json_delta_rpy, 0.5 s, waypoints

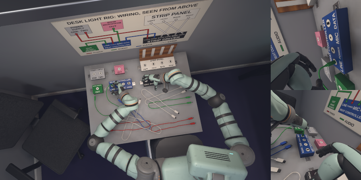R 552 137 121, -30 30 -91, 71 71 0, 81, tips 13 -10 103, 18 89 104, 3 90 105. L 568 374 96, 19 80 -57, -97 23 0, 11, tips 14 -22 90, 14 -56 92, 5 -36 62. Base. Camera 355 237 1150, 17 -1 -99, -14 -99 -2

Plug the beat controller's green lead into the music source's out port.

{"right": {"position": {"x": 0.2, "y": 0.0, "z": -0.4}, "thumb": {"thumb_x": -0.1, "thumb_y": 0.1, "thumb_z": 0.0}, "index": {"index_x": 0.0, "index_y": -0.1, "index_z": 0.0}}, "left": {"position": {"x": -15.7, "y": 31.7, "z": 9.1}, "rotation": {"roll": -21.5, "pitch": 4.8, "yaw": 24.5}, "thumb": {"thumb_x": 0.1, "thumb_y": 0.4, "thumb_z": 0.1}, "index": {"index_x": 0.0, "index_y": 0.2, "index_z": -0.1}, "middle": {"middle_x": 0.0, "middle_y": -0.2, "middle_z": -0.3}}, "base": {"forward": 0.1, "left": -0.1, "turn_left": 0.0}}
